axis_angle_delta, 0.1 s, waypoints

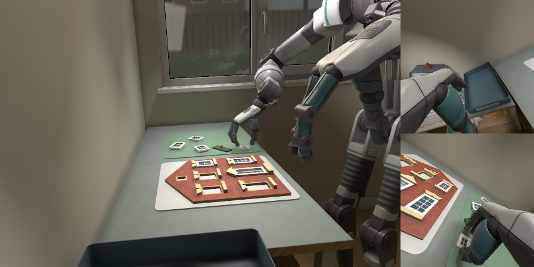R 441 -294 47, 0 -1 -100, 95 -32 0, 47, tips 21 24 153, 30 91 155, 6 92 155. L 674 483 298, 2 0 -100, -100 0 -2, 119, tips 21 13 152, 30 -130 154, 6 -130 154. Base. Camera 977 780 418, -28 -92 -26, -95 30 -5

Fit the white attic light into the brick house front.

right position: 0.0 0.0 -1.3; rotation: 0.21 -0.79 0.58 0.9; gripper: 4.1; thumb: 0.0 0.5 0.0; index: 0.0 -0.4 0.0; middle: 0.0 -0.4 0.0
left position: 0.0 -0.1 0.0
base: 0.0 0.0 0.0
